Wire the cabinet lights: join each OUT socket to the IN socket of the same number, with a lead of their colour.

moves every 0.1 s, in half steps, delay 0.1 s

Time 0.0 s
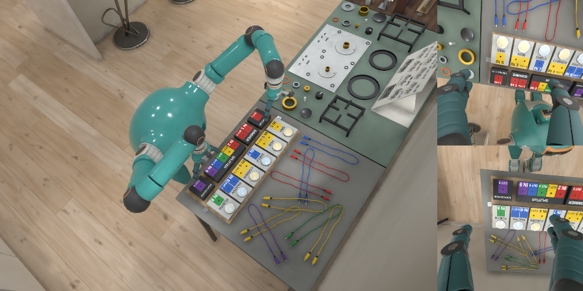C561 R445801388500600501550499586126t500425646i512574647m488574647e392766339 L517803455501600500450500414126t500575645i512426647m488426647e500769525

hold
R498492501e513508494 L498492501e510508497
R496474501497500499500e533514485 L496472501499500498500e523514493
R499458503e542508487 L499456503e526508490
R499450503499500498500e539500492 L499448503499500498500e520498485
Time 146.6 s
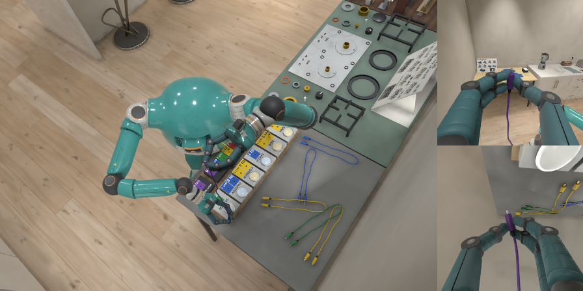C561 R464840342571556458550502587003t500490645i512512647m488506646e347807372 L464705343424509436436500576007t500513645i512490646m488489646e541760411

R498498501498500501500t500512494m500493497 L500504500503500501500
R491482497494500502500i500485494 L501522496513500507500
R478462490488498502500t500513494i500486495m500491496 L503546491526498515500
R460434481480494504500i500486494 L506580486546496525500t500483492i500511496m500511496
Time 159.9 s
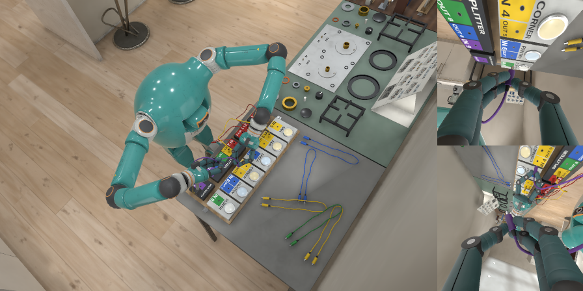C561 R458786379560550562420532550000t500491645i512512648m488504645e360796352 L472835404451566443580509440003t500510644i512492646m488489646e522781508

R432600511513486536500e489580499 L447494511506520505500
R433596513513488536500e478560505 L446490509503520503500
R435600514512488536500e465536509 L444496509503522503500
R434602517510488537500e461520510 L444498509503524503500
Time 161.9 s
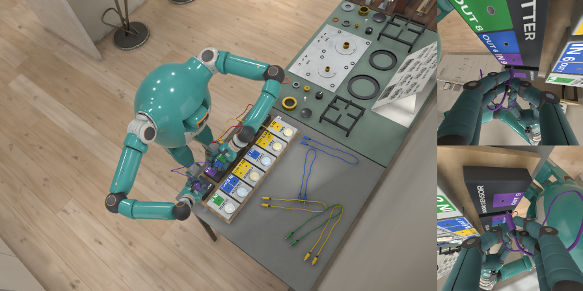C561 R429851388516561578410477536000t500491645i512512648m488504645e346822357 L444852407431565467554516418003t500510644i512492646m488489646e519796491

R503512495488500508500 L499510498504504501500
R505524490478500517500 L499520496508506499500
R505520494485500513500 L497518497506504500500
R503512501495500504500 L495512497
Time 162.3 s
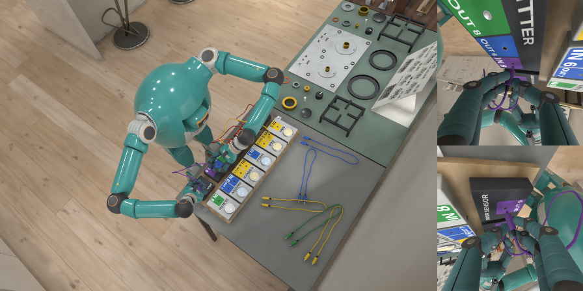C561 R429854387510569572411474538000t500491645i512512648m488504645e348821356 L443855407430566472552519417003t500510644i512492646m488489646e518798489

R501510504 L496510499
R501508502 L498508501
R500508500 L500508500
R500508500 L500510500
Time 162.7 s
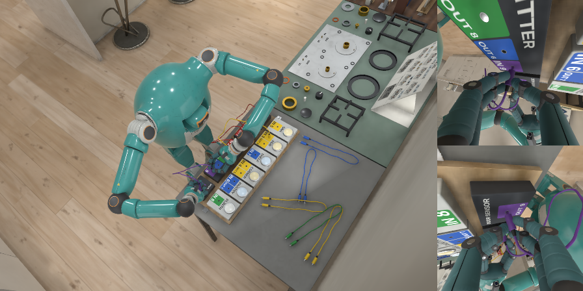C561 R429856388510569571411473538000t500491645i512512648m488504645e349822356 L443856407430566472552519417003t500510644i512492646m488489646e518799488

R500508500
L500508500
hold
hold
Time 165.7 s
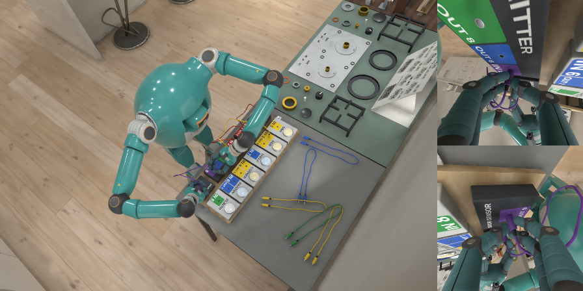C561 R429858388510569571412474538000t500492644i512513648m488503645e349823356 L443858407430566472552520417002t500509644i512491646m488488646e518800487

R499500498t500498498i500497497m500507500 Lt500498498i500502498m500504498
Rt500482501i500513499m500523502 L500500500t500509501i500492500m500494500
Rt500475502i500519499m500525502 Lt500513501i500487500m500490500
R500502500t500478502i500520500m500524501 Lt500514502i500486501m500490500
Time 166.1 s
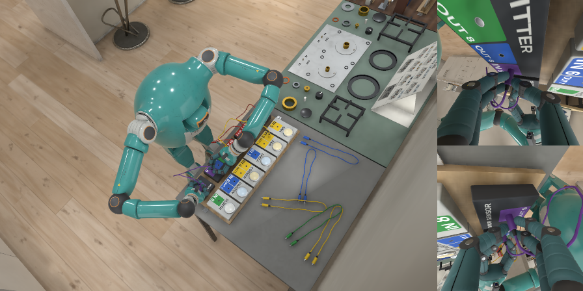C561 R429858388510569571411474538009t500487644i512516647m488510645e349823356 L443858406430566472552519417006t500511644i512490645m488487646e517800487

Rt500489500i500511500m500513500 L501504502t500507501i500492501m500494500
Ri500504500 Li500497500
Rm500502500 L501502502
Li500501500
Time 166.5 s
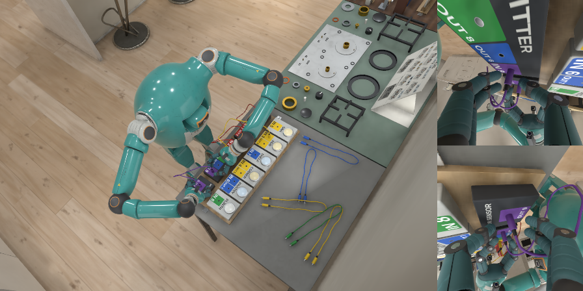C561 R429858388510569571412474538050t500466645i512533647m488533647e349823356 L443858406430566472552520417029t500523645i512477646m488478646e518800488

hold
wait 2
R498490494 L507488502
R496466482e500476494 L517460507
R497436470e503462491 L531428511
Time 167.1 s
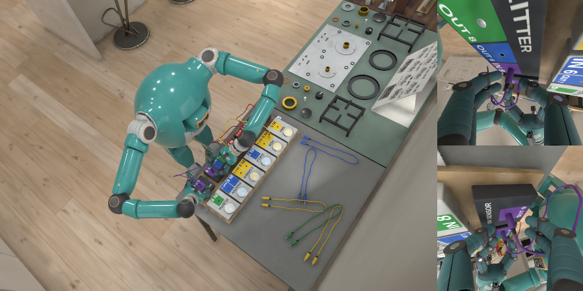C561 R429857387510569571412473538050t500466645i512533647m488533647e349823356 L444856407430566472552520417028t500523646i512478646m488478646e518800488

R498410461e510456491 L542404512
R503396457 L550388505500502500500
R516394459 L554386493
R525406465 L565408492510494499500
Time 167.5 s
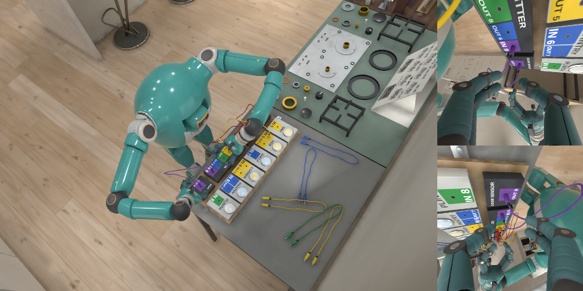C561 R429836378510569571411474538050t500466645i512533647m488533647e351814354 L454834409430566472552519417028t500523646i512478646m488478646e520790495

R523424474 L585444509526478496500
R516450484 L601478527540466494500
R507478496 L609502541546458492500
R502496499 L613516546545454490500
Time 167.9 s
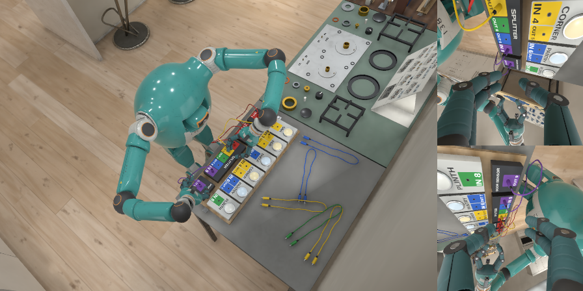C561 R434822373510569571411473538050t500466645i512533647m488533647e361810352 L473824412438574475567534434028t500523646i512478646m488478646e520780500

L616520547544452488500
L615518545543452489500
L617518545540450487500e495472523
L616520547538448486500
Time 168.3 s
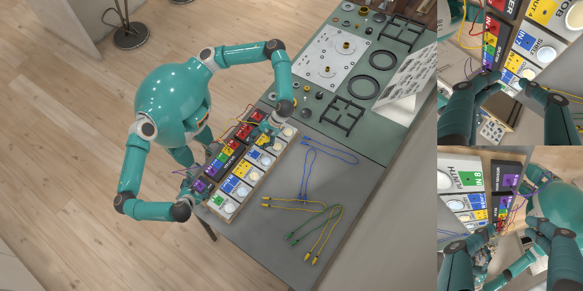C561 R434822373510569572411473538050t500466645i512533647m488533647e362809352 L499828422452586481587543476028t500523646i512478646m488478646e520774508

L616518547535446485500
L613520546532446483500
L613522546529444480500
L606532544527442481500
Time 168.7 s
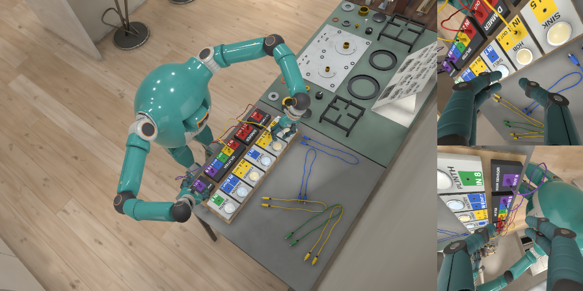C561 R434822373510569572411473538050t500466645i512533647m488533647e362810352 L525833433469594488591533524028t500523646i512478646m488478646e519771511

L596550539525440479500
L579572531522442478500
L562592524518440477500
L547594516514446479500e500514481
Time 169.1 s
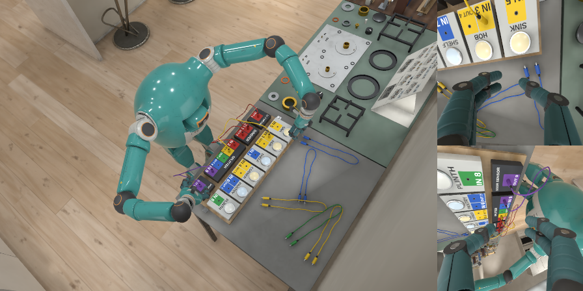C561 R434822373510569572411473538050t500466645i512533647m488533647e361810352 L546846442488599496574512567028t500523646i512478646m488478646e520772510

Re496492499 L533580512509458482500
L519552507505472488500
L506524505
hold
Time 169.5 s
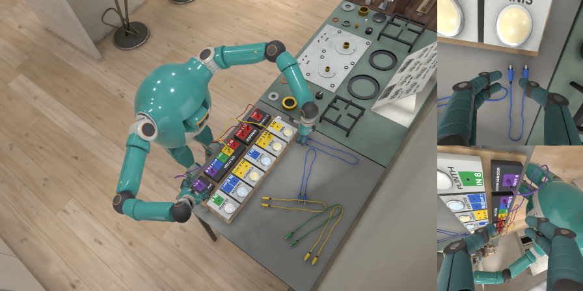C561 R434822373510569572411473538050t500466645i512533647m488533647e361809352 L552861444499600500553500585028t500523646i512478646m488478646e520776507

L500500500
hold
hold
hold
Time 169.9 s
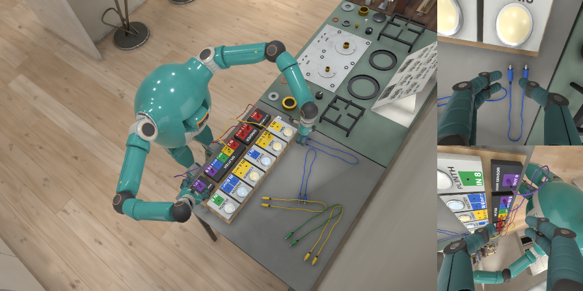C561 R434822373510569572411473538050t500466645i512533647m488533647e361808352 L552861444500600500553501585028t500523646i512478646m488478646e520776507

hold
hold
L502520499502496499500t500499500
L505540496501492497500t500494498i500504499m500504499
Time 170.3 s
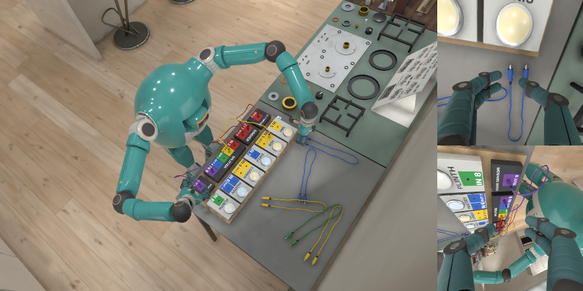C561 R434822373510569572411473538050t500466645i512533647m488533647e361808352 L552861444500600500553500585028t500523646i512478646m488478646e520776507

L505542496501492497500t500497500i500503500m500503500
L504532499t500496499i500503499m500503499
L502526499500498500500t500491497i500507498m500507498
L500522500t500499500i500501500m500501500
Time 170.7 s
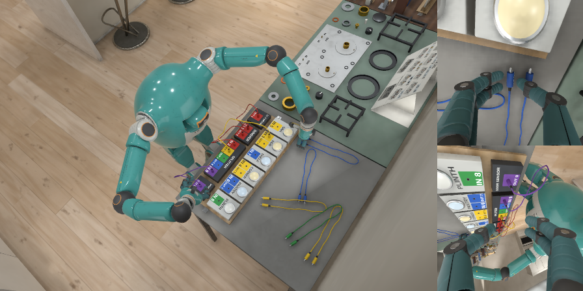C561 R434822373510569572411473538050t500466645i512533647m488533647e361809352 L553870444501600501549499587020t500519645i512482646m488481646e521780504

Lt500495498i500504499m500504499
L501508502t500505502i500496502m500497502
Lt500506503
Lt500507503i500494503m500496503
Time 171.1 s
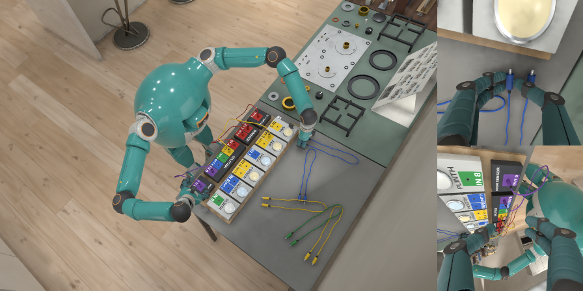C561 R434822373510569571411473538050t500466645i512533647m488533647e361808352 L553871443501600500549499587013t500515643i512485645m488485645e521781504

Lt500507503m500495503
Lt500508503i500494503
Lm500494502
Lt500497501i500503501m500503501
Li500504500m500504500
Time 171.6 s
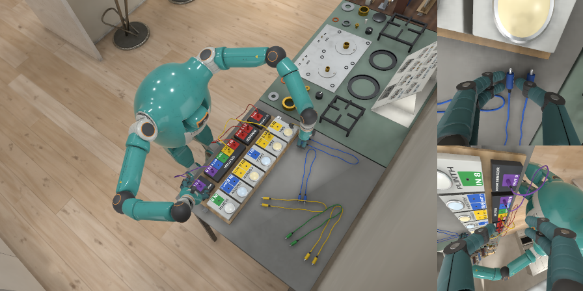C561 R434822373510569572411473538050t500466645i512533647m488533647e361809352 L553870443501600500549499587018t500518645i512483646m488483646e521781504

L499512503t500495500i500505500m500505500
Lt500494500i500506500m500506500
Lt500494500i500505500m500505500
Lt500499500i500505500m500502500
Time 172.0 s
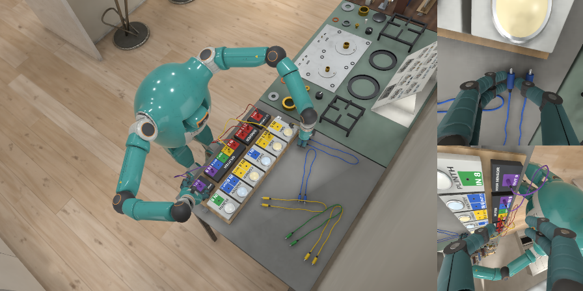C561 R434822373510569572411473538050t500466645i512533647m488533647e361809352 L553870444501600501548499587011t500516646i512488647m488488647e521781504

Lt500496498i500502499m500502499
Lt500492497i500504498m500504498
Lt500489495i500505497m500506497
hold
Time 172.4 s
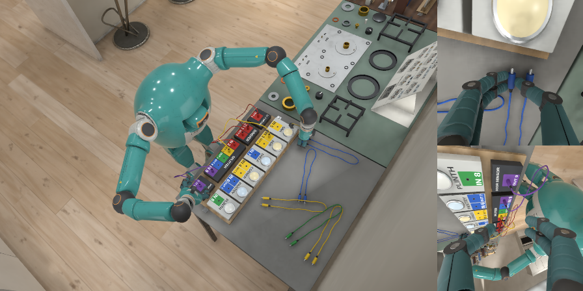C561 R434822373510569572411473538050t500466645i512533647m488533647e361809352 L553870444501600501548499587009t500516646i512490647m488489647e521781504

hold
Lt500491497
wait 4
Rt500491500i500508500m500509500 L497488499499502503500t500486495i500509497m500509497
Rt500490500i500510500m500510500 L497464497496508501500t500483493i500511496m500511496
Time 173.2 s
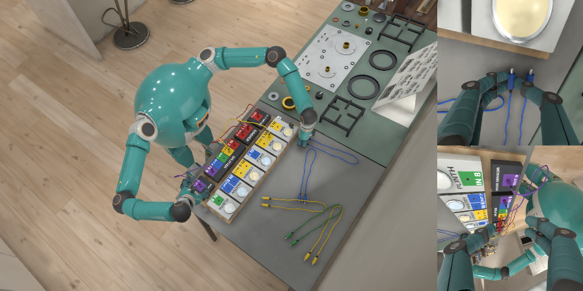C561 R434822373510569572411473538051t500466645i512534647m488533647e361809352 L553870444501600501549499587008t500514645i512490646m488490646e521780504

Ri500508500 L496428493487534498500i500512495m500512495
L493406492478560497500i500513494m500513494
L494396489475574493500
L494394487473580488500
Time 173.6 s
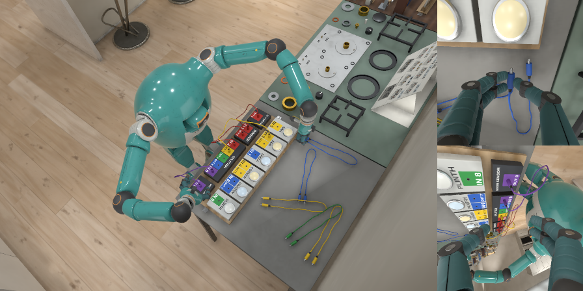C561 R434822373510569571411474538069t500457645i512542647m488542647e361808352 L552857442501600491569506573007t500513645i512489646m488489646e521774511

L493392485472580484500
L493394485472578479500
L493394485473578475500e492478540
L493392485474576471500
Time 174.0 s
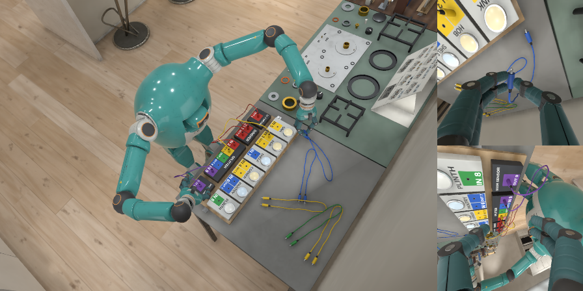C561 R434822373510569572411473538069t500456645i512542647m488543647e361808352 L551833438502595470598504520006t500513645i512490646m488490646e520769525

L493392485475574466500
L493396485473572462500
L493394485472570458500
L493394485473568456500
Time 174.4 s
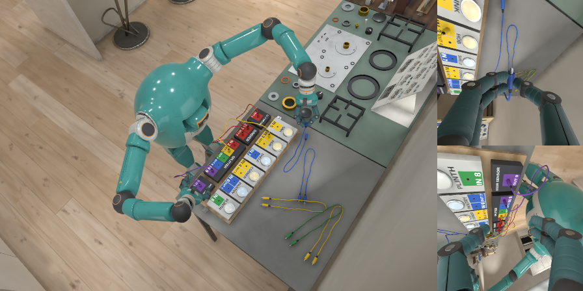C561 R434822373510569572411473538069t500456645i512542647m488543647e361808352 L549806434503586448588473461006t500513645i512490646m488490646e518766534

L493392485474566452500
R503502501500502500500 L493394485473562448500
R519504507497506499500 L493394485474560443500e494488506
R540508514496514495500 L493396485473556441500e494486502
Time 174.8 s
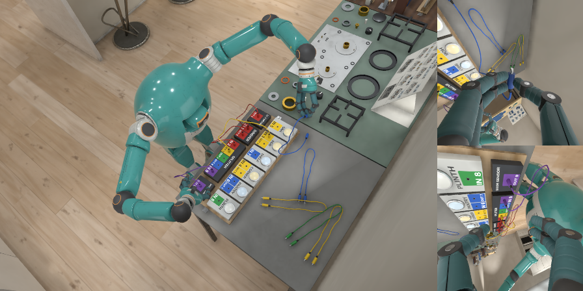C561 R434822373510569572412473538069t500456645i512542647m488543647e361808352 L548784431503574433551441437006t500513645i512490646m488490646e517765536

R573512525497524490500 L493394483474552437500
R599518534496532487500 L494394481473550435500
R613522540495536485500 L494396481474546433500
R618520542495538483500 L493396479473542429500
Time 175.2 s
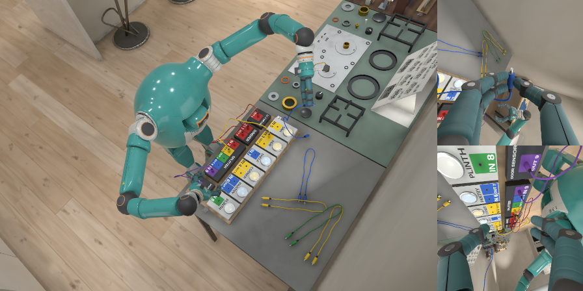C561 R449825379526570567418480553069t500456645i512543647m488543647e365811351 L546760427504558419491419442006t500513645i512490646m488490646e516762535

R618520542496538480500e542522501 L491396480473538427500
R620520542498538480500e547522502 L490396480474536426500
R621522543498538480500e556524505 L491394478474530424500
R621520543498538480500 L490396474473526422500
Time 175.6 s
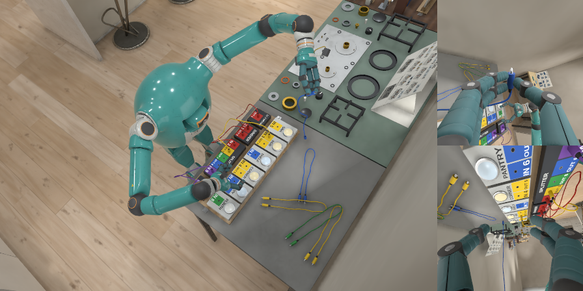C561 R476829388551567554434491574069t500456645i512543647m488543647e376817352 L544737423504538408434432468006t500513645i512490646m488490646e516761530

R616518541500538479500 L490396474473522421500
R609520539502534480500 L490400476473518422500e487480460
R585516530501526485500 L491418480477512434500
R557508520501518489500 L493438483482506451500
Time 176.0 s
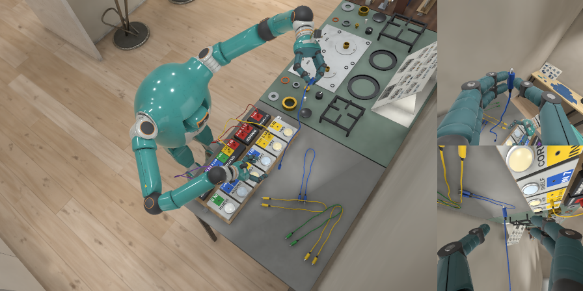C561 R501833397572558537455498589069t500456645i512543647m488543647e390822355 L542713417504517402403477492006t500513645i512490646m488490646e514757521

R526506509500510494500 L499468490492502473500
R507502502
hold
hold
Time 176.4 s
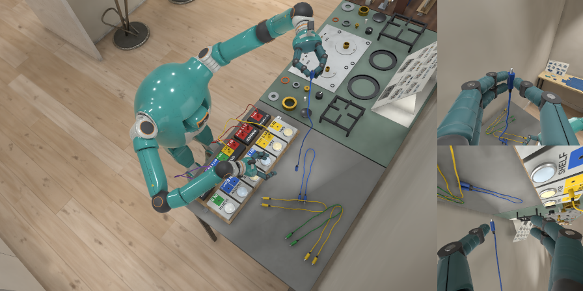C561 R509834400578555531463500593069t500456645i512543647m488543647e396825357 L541705415504509400400500496006t500513645i512490646m488490646e512755516

hold
hold
hold
hold
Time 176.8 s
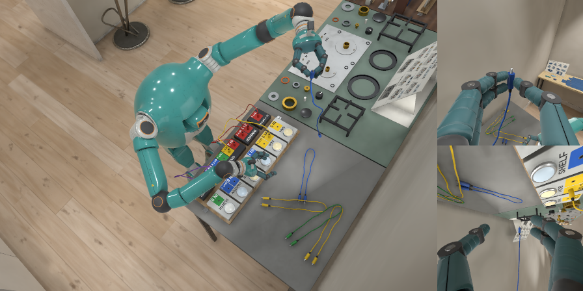C561 R509834400578554531463500593069t500456645i512543647m488543647e396825357 L541705415504509400400500496006t500513645i512490646m488490646e512755516

hold
hold
hold
hold
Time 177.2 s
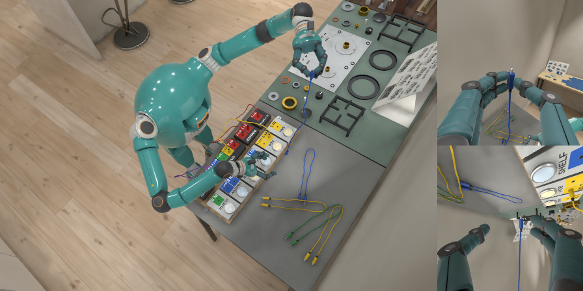C561 R509834400578554531463500593069t500456645i512543647m488543647e396825357 L541705415504509400400500496006t500513645i512490646m488490646e512755516

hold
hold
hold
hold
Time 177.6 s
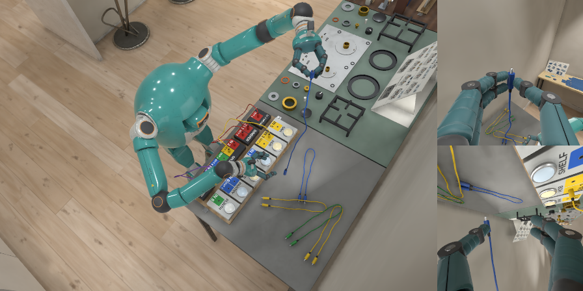C561 R509834400578555531463500593069t500456645i512543647m488543647e396825357 L541705415504509400400500496006t500513645i512490646m488490646e512755516

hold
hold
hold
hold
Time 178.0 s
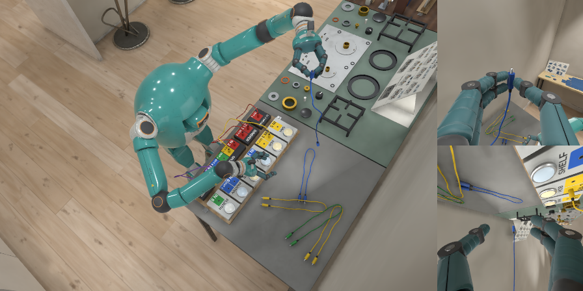C561 R509834400578555531463500593069t500456645i512543647m488543647e396825357 L541705415504509400400500496006t500513645i512490646m488490646e512755516

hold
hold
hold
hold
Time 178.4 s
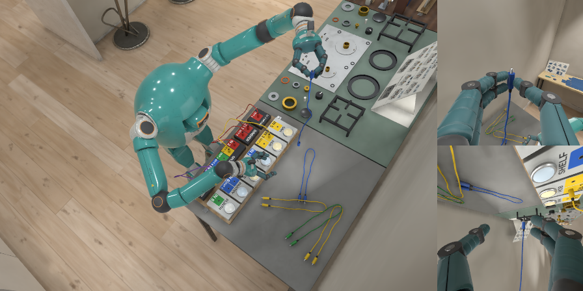C561 R509834400578555531463500593069t500456645i512543647m488543647e396825357 L541705415504509400400500496006t500513645i512490646m488490646e512755516

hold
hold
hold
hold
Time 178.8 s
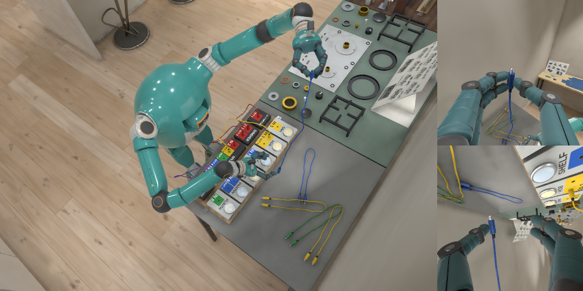C561 R509834400578555531463500593069t500456645i512543647m488543647e396825357 L541705415504509400400500496006t500513645i512490646m488490646e512755516

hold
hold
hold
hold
